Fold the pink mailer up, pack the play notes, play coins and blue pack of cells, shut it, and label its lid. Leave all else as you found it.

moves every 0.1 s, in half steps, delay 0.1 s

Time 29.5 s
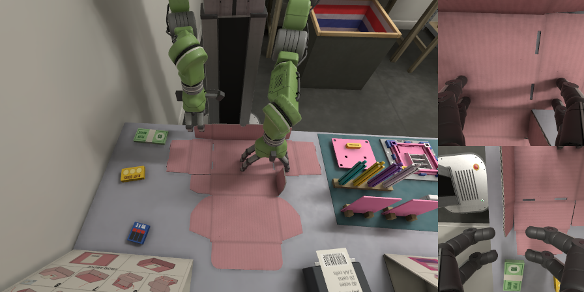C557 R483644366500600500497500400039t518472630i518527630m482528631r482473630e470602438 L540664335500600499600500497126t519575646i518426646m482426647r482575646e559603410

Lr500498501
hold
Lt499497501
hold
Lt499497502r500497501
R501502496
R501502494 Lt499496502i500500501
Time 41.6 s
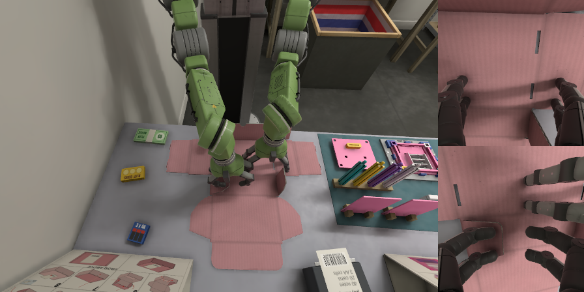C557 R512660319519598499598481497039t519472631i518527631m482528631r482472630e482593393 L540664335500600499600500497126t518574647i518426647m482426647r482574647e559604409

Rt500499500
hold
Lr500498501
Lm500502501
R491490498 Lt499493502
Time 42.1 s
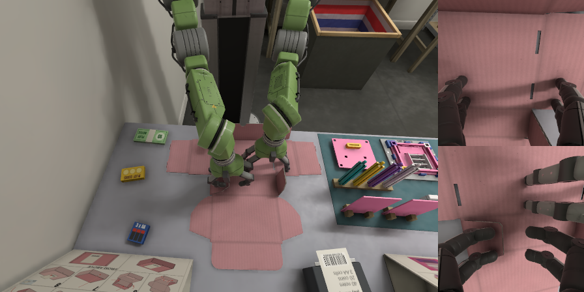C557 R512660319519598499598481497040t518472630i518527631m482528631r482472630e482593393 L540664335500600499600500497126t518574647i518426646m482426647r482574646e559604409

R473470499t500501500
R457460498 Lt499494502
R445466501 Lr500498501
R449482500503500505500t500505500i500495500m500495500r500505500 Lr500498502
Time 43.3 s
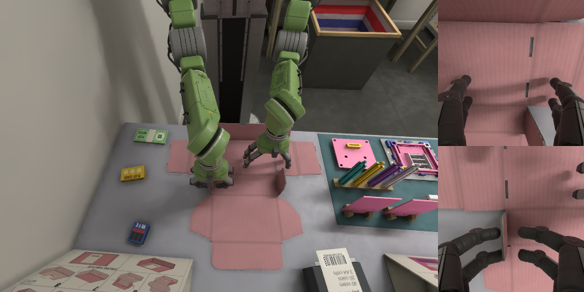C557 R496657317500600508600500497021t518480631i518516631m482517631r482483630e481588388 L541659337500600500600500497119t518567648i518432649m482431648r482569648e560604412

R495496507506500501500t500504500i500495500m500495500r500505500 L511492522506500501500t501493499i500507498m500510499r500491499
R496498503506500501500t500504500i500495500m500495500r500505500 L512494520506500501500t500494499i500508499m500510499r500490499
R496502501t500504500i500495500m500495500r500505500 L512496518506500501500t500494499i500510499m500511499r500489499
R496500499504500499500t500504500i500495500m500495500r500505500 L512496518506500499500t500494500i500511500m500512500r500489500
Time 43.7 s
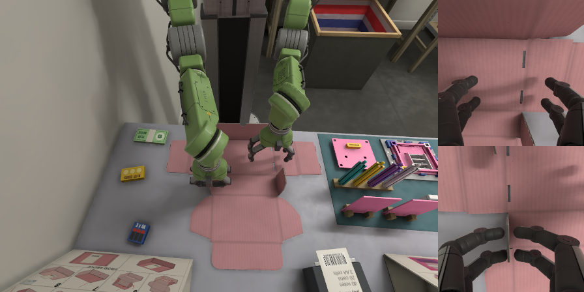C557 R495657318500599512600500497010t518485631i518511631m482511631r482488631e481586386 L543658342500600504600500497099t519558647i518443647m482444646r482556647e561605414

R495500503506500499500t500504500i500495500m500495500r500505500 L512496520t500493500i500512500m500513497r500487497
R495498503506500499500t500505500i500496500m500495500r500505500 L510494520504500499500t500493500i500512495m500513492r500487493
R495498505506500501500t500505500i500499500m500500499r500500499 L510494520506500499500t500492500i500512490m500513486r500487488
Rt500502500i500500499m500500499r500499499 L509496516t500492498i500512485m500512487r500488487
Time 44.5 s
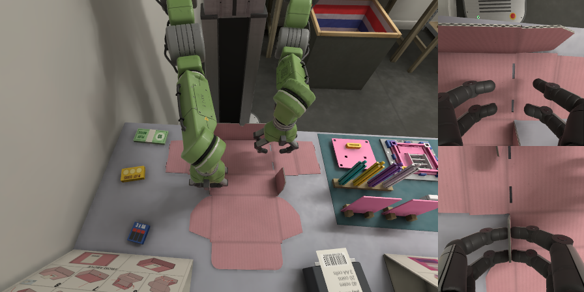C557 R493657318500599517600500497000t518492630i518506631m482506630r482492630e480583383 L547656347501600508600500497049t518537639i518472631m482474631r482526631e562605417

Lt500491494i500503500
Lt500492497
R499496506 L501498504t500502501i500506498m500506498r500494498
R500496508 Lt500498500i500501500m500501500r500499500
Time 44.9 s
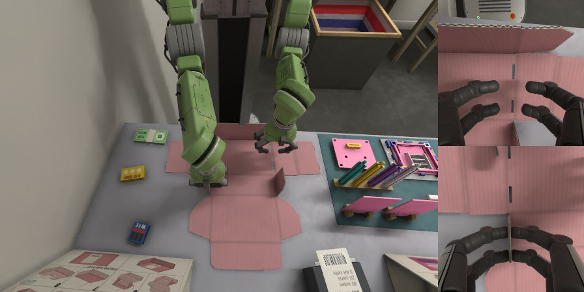C557 R493657318500599517600500497000t519492630i518506631m482506630r482491630e480583383 L547656347501600508600500497033t518526631i518477630m482477631r482523631e562605417

Lt500496498i500505498m500505498r500495498
Lt500495499i500498501m500498501r500503501
hold
Lr500503501
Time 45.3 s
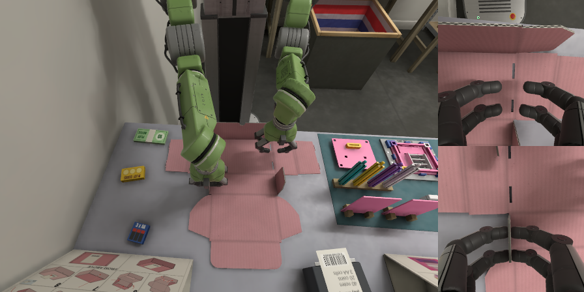C557 R493657318500599517600500497000t519492630i518506631m482506630r482491630e480584384 L547656347501600508600500497028t518523630i518479630m482479630r482521630e562605417

R499498504496500501500
R500494508486500501500 L502498502
R500490510478500500500e494532552 L505498503e499502496
R500490512478500500500 L507498503
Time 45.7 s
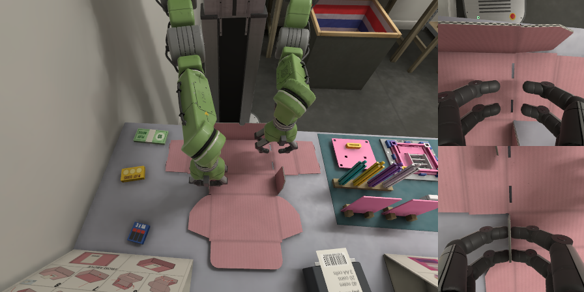C557 R493656319500599511600500497000t519492630i518506631m482506630r482491630e480586387 L547656347501600508600500497029t518523631i518478631m482478631r482523631e562605417

R500492510478500500500 L507498503
R500496510480500500500 L507500503
R500496510476500501500 L506500501
R501496514468500502500 L506500501
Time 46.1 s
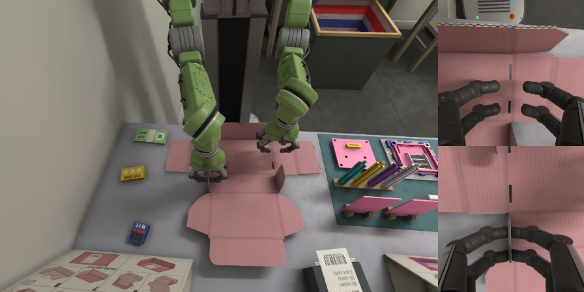C557 R493655320500600496600500497000t519492630i518506631m482506631r482491630e479593398 L548656347501600508600500497029t518523631i518478631m482478631r482523631e562605417

R500496520464500501500 L504498501
R500494522462500502500 L505498503
R500496522464500501500
R500498520465500501500 L502500502
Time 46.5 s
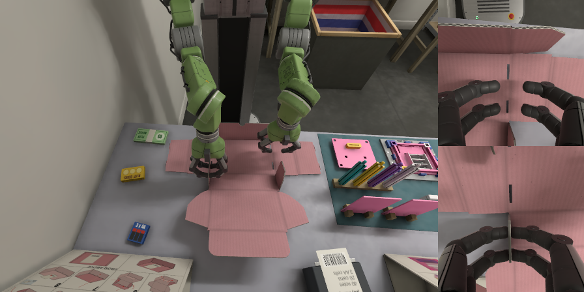C557 R493654323499596472600501497000t519492630i518506631m482505631r482491631e477601413 L550656347501600508600500497029t518523631i518478631m482477631r482523631e563605417

R500500518467500500500
R500502518467500500500
R502504518469500500500 L500498502
R502502518470500502500t499515488i501474478m501474477r501527478
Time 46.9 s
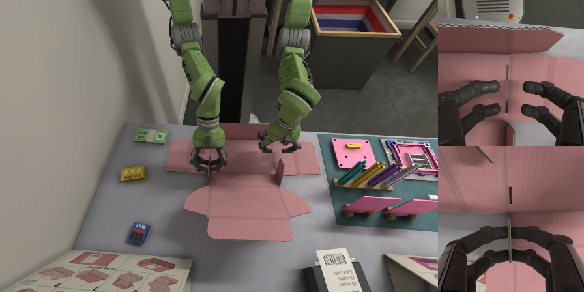C557 R493653326498588452600500497000t519492630i518506631m482505631r482491631e474606428 L550656347501600508600500497029t518523631i518478631m482477631r482523631e563605417

R501502514476500501500
hold
hold
hold
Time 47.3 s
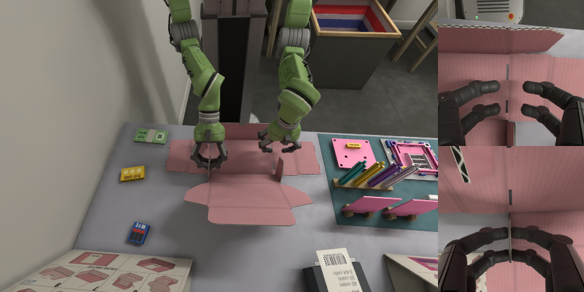C557 R494653327498581442600500497000t519492630i518506630m482505631r482491631e472608437 L550656347501600508600500497029t518523631i518478631m482477631r482523631e563605417

Ri501474479m501474477r501527478
hold
R500500500
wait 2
L500502478510500500500
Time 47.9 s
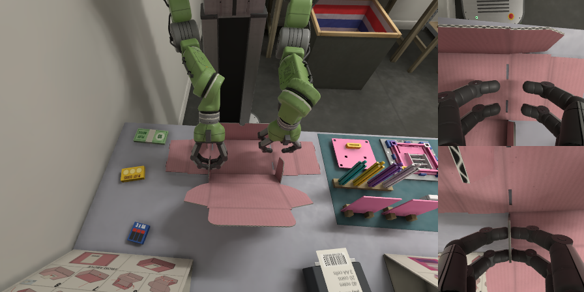C557 R494653327498582442600500497000t519492629i518506630m482505631r482491631e472608437 L550656347501600508600500497029t518523631i518478631m482477631r482523631e563605417

L499504455518500500500t500496500i500503500m500503500r500497500
L501498443520500500500t500494500i500505500m500505500r500495500
L499498445518500500500i500505500m500505500r500495500
Rt499515489i501474480m501474476r501527478 L497494445516500499500t500497500i500505500m500505500r500495500
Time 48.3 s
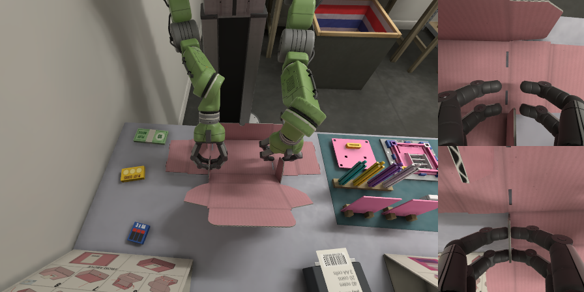C557 R494653327498582442600500497000t519492629i518506630m482505631r482491631e472608437 L550657339501598520600500497022t518518631i518481631m482481631r482519631e562600404

L497494445514500499500t500498500i500505500m500505500r500495500
L499494445514500499500t500498500i500505500m500505500r500495500
L498494449512500500500t500497500i500505500m500505500r500495500
L498494470508500500500t500496500i500505500m500505500r500495500
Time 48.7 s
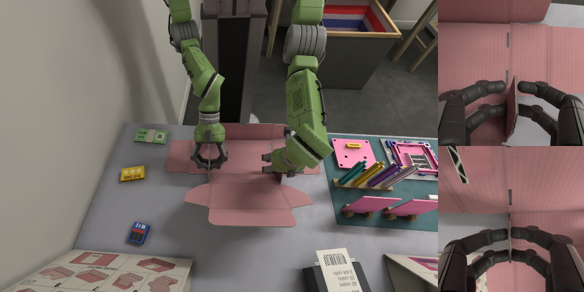C557 R494653327498581442600500497000t517491630i518505630m482505631r482491631e472608437 L549656327501595532600500497013t518515631i518486631m482486631r482514631e560587385

L498496490t500496500i500505500m500505500r500495500
L498498500t500496500i500505500m500505500r500495500
Lt500496500i500505500m500503500r500495500
L498496502t500500499i500501500m500501499r500499500
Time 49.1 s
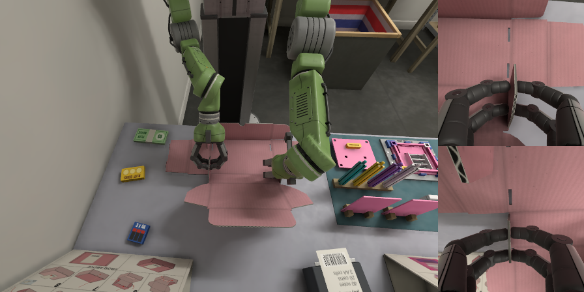C557 R494653327498581442600500497000t517491630i518505630m482505631r482491631e472608437 L549656325501594535600500497003t518511631i518492631m482491631r482508631e559578377

L498498502t500495495i500509493m500512492r500491493
L498498502t500488490i500518485m500521484r500482485
L498496502t500484488i500523481m500526479r500476480
Rt502515489i501475481m501474476r501527477 L498496502t500485490m500525480
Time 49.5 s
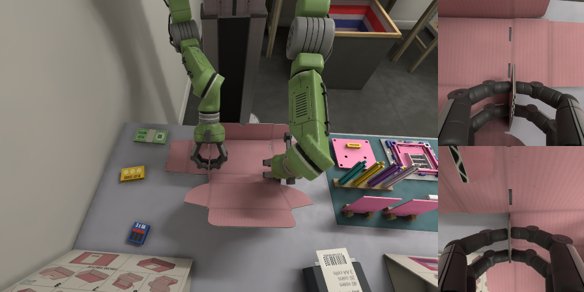C557 R494653327498581442600500497000t517491630i518506630m482505631r482491631e472608437 L548656325501594535600500497000t518509629i518494629m482493630r482507630e558578377

L498496502t500486490
Lr500475480
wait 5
L501496504
hold
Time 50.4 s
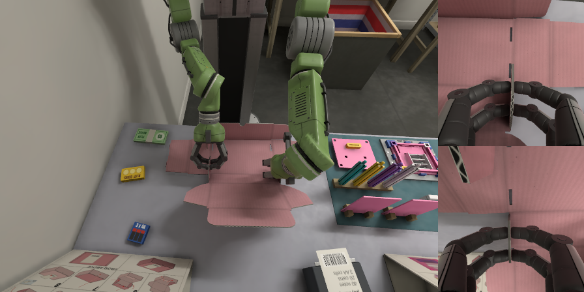C557 R494653327498581442600500497000t519492630i518506630m482505631r482491631e472608437 L548656325501594534600500497000t519508629i518494629m482493630r482508630e558578377

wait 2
Rt500508495i501486492m500485489r500516490
Rt500501500i500499500m500499500r500501500
Rt500499500i500501500m500501500r500499500
Rt500498500m500502500r500498500
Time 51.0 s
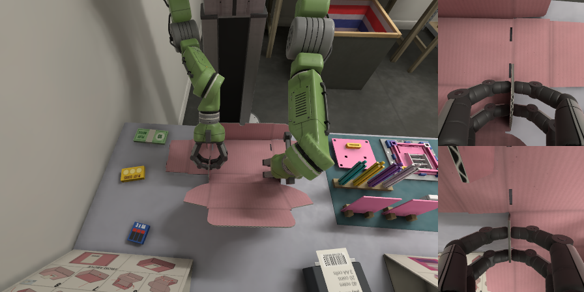C557 R494653327498581442600500497000t519491630i518506631m482506632r482491631e472608437 L548656325501594534600500497000t519508629i518494629m482493630r482508630e558578377

Rt500497500i500502500m500502500r500498500
Rt500497500i500502500m500502500r500498500
Rt500491500i500511499m500511499r500492499 Lt500487491m500524479r500475479
Rt500487501i500515500m500515499r500488499
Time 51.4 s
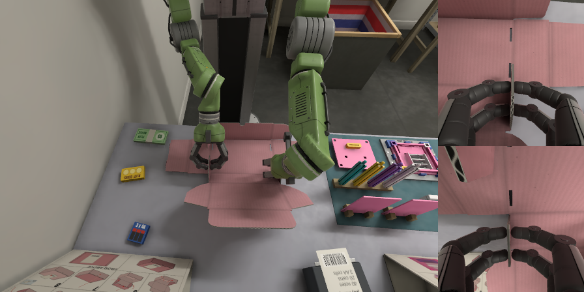C557 R494654327498581442600500497005t519487630i518508631m482509632r482488631e471608437 L548656325501594535600500497000t519508629i518494629m482493630r482508630e558578377

Rt500484501i500518500m500518499r500485499
Rt500491501r500489500
hold
hold
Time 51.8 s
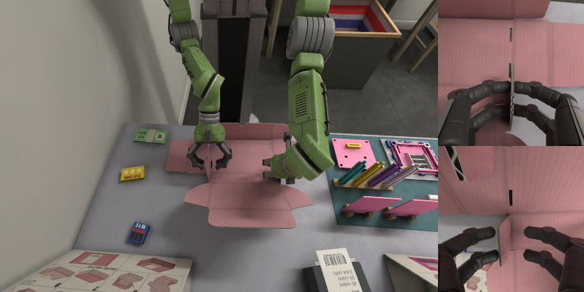C557 R494654327498581441600500497039t519472631i518526630m482526631r482474630e471608437 L548656325501594535600500497000t519508629i518494629m482493630r482508630e558578377

hold
Rt500500499
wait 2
L501500504490500500500
L500504508478500500500
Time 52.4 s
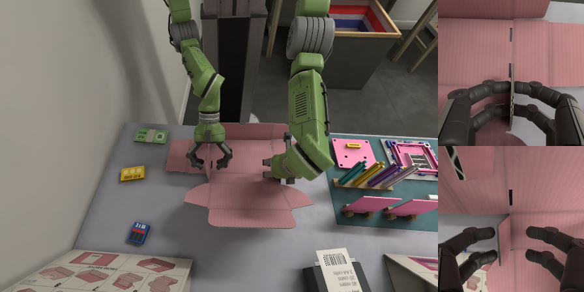C557 R494653327498581441600500497040t519472630i518528630m482528630r482472631e471608437 L548656325501594535600500497000t519508629i518494629m482493630r482508630e558578377

R498502511506500501500 L501506514472500502500
R497508525520500500500 L501502514474500501500
R497514535531500500500 L500500512476500501500
R497516537535500499500 L500500510476500501500t500488492i500523482m500524478r500474478
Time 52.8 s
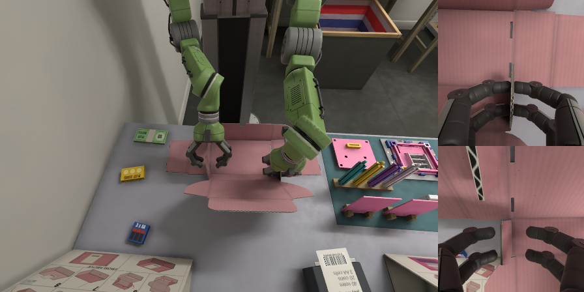C557 R493655330498586449600500497040t519472630i518528630m482528630r482472631e472608437 L548656326500598518600500497000t519508629i518494629m482493630r482508630e560591389

R497516535535500499500 L500502510473500499500
R496514533533500500500 L501502514469500500500
R498512531532500498500 L500502518467500500500
R500510529528500498500 L500502520465500501500
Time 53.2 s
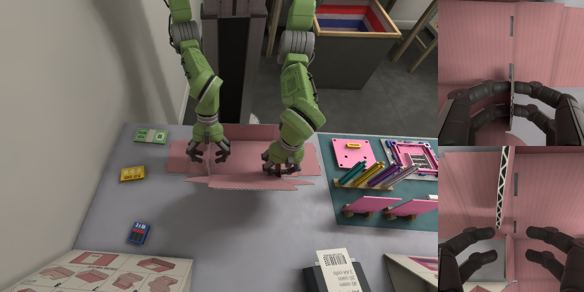C557 R492659338499595470600501497040t519472630i518528630m482528630r482472631e473606432 L548657327500600500600500497000t519508629i518494629m482493630r482508630e561599402

R501508524526500499500 L500504520465500501500
R500510522527502501500 L502506518465500501500
R502506520526502499500 L501506516468502502500
R502508522526500499500 L501506516468502502500
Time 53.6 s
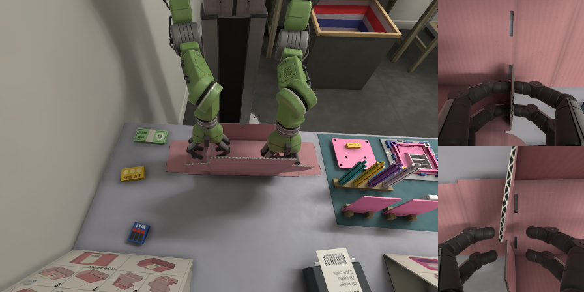C557 R493661343499599488600500497040t519472630i518528630m482528630r482472631e474604426 L548657330500597477600500497000t519508629i518494629m482493630r482508630e563607417

R502506518520500500500 L499506516470500502500
R500504510512500500500 L499504515474500501500
L500504512476500501500
L500506510478500500500
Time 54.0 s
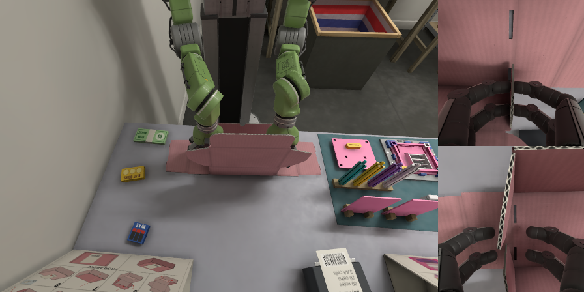C557 R493662346500600500600500497040t519472630i518528630m482528630r482472631e475603421 L548658332499591459600500497000t519508629i518494629m482493630r482508630e565611431

L500504508484500501500
hold
L500500502
Lt500488493i500523483m500524477r500474477
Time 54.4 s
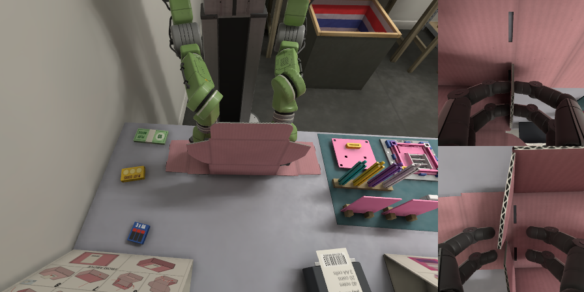C557 R493662346500600500600500497040t519472630i518528630m482528630r482472631e475603421 L548659333498588452600500497000t519508629i518494629m482493630r482508630e566613438

hold
hold
hold
L500500500
hold
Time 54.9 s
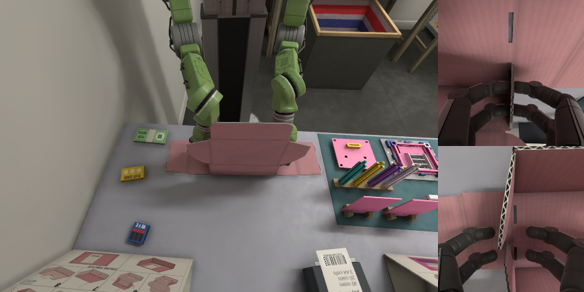C557 R493662346500600500600500497040t519472630i518528630m482528630r482472631e475603421 L548659333498588452600500497000t519508629i518494629m482493630r482508630e566613438

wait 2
Rt500505500i500495500m500495500r500505500
hold
Ri500495500m500495500r500505500
Rt500502500i500495500m500495500r500505500
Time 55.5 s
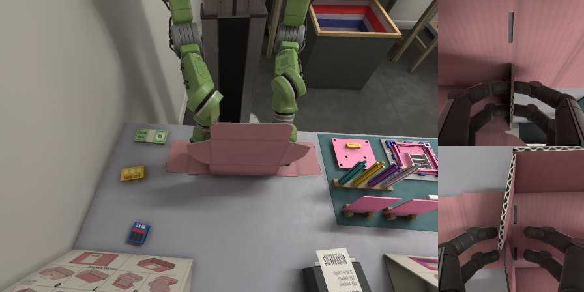C557 R493662346500600500600500497032t519476630i518524630m482524630r482476631e475603421 L548659333498588452600500497000t519508629i518494629m482493630r482508630e566613438

Ri500495500m500495500r500505500
Rt500502500i500495500m500495500r500505500
Rt500503500i500495500m500495500r500505500
Rt500504500i500495500m500495500r500505500
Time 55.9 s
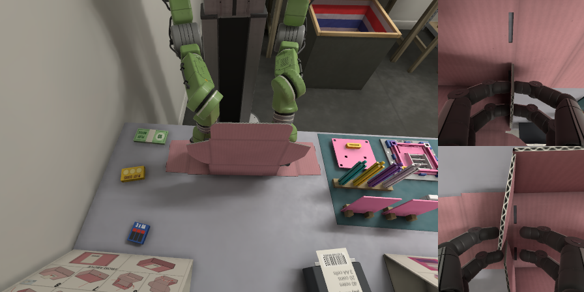C557 R493662346500600500600500497024t519478630i518519630m482519630r482482630e475603421 L548659333498588452600500497000t519508629i518494629m482493630r482508630e566613438

Rt500504500i500495500m500495500r500505500
Rt500504500i500495500m500495500r500505500 Lt500489494r500474476
Rt500504500i500495500m500495500r500505500
Rt500504500i500495500m500495500r500505500
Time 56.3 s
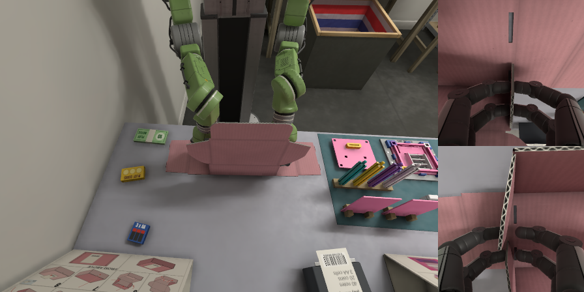C557 R493662346500600500600500497013t519483630i518513630m482513631r482487631e475603421 L548659333498588452600500497000t519508629i518494629m482493630r482508630e566613438

Rt500504500i500495500m500495500r500505500
Rt500504500i500495500m500495500r500505500
Rt500505500i500495500m500495500r500505500
Rt500505500m500500499r500500499
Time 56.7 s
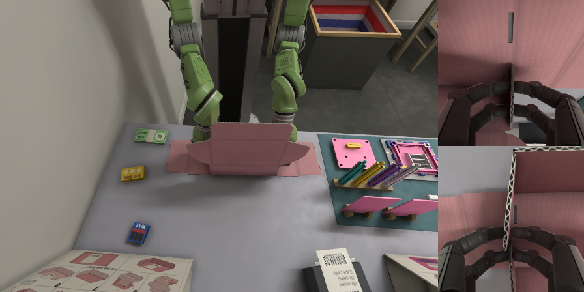C557 R493662346500600500600500497003t519488631i518507631m482508631r482492631e475603421 L548659333498588452600500497000t519508630i518494629m482493630r482508630e566613438

Rt499500500i500499500m500498499r500502499
Rt500502497i500494496m500493495r500508495
Rt500506495i500489492m500487492r500513492
Rt500509494i500486490m500485490r500516490
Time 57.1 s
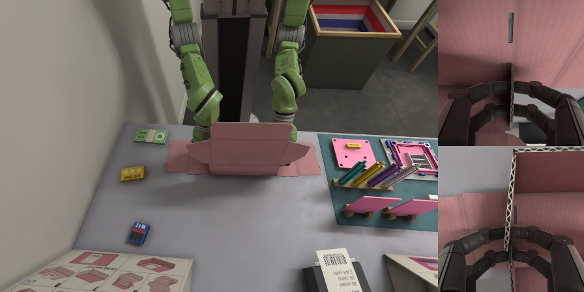C557 R493662346500600500600500497000t519489630i518505630m482508631r482493631e475603421 L548659333498588452600500497000t519508630i518494629m482493630r482508630e566613438

Ri500487491r500515491
R500498502
Lm500525476
R500498500
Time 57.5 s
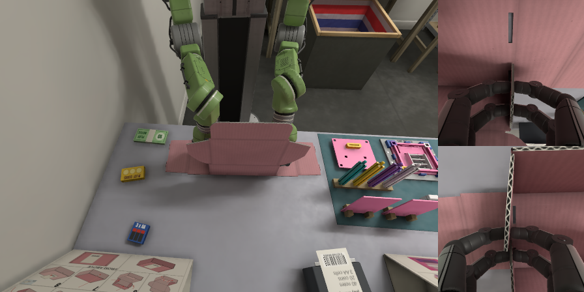C557 R493662346500600500600500497000t518490630i518505630m482508630r482493631e475603421 L548659333498588452600500497000t519508630i518494629m482493630r482508630e566613438

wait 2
R500500502
hold
R502498502
hold
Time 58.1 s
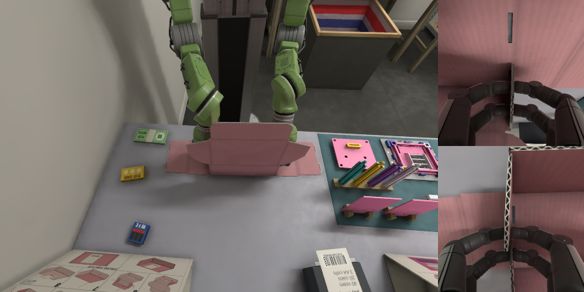C557 R493662346500600500600500497000t518490630i518505630m482508630r482493631e475603421 L548659333498588452600500497000t519508630i518494629m482493630r482508630e566613438

hold
hold
hold
R502500500
R502502500
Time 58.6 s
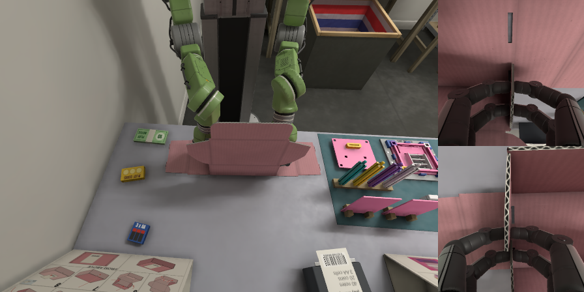C557 R493662346500600500600500497000t518491630i518505630m482508630r482493631e475603421 L548659333498588452600500497000t519508630i518494629m482493630r482508630e566613438

R500508500
R498512502
R498516502
R498522502 Lr501474475
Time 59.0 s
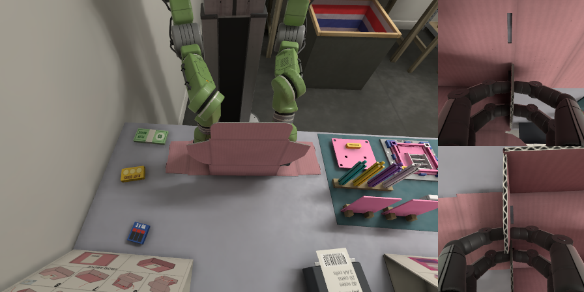C557 R494663345500600500600500496000t518491629i518505629m482508630r482493630e475603420 L548659333498588452600500497000t519508630i518494630m482493630r482508630e566613438

R498526502
R498530502
R499532504
R499534504
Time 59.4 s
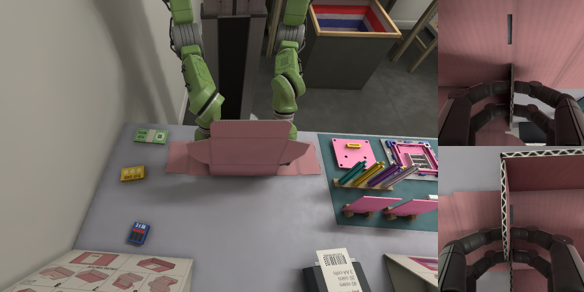C557 R494664345500600499600500496000t518491629i518505629m482507629r482493630e475603420 L548659333498587451600500497000t519508630i518494630m482493630r482508630e566613438

R497534507
R497534507
R498534509
R498532509
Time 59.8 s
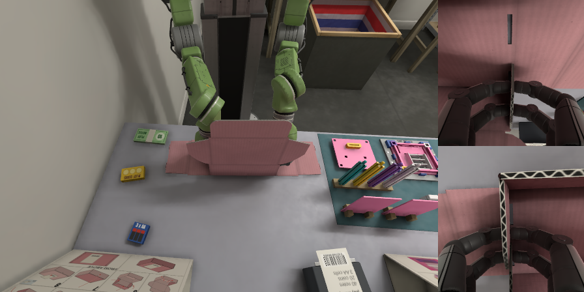C557 R494667344500600499600500496000t518491629i518505629m482507628r482492629e475604420 L548659333498587451600500497000t519508630i518494630m482493630r482508630e566613438

R498526511
hold
hold
R498524511504500511500 Lt500494497i500513492m500515489r500485489
R498524511504500520500 Lt500500499i500501500m500501500r500499500
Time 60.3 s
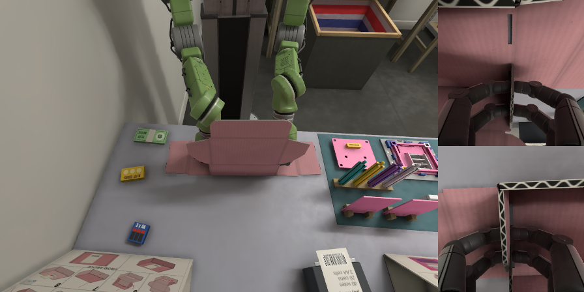C557 R494668344500600499600500496000t518490629i518505629m482507628r482492629e475604419 L548659333498587451600500497000t519508630i518494630m482493630r482508630e566613438

R498524511503500526500 Lt500501500i500499500m500499500r500501500
R498524511503498526500 Lt500502500i500498500m500498500
R496522511504498522500 Lt500502500i500498500m500498500r500502500
R494522511504500520500 Lt500503500i500498500m500498500r500503500
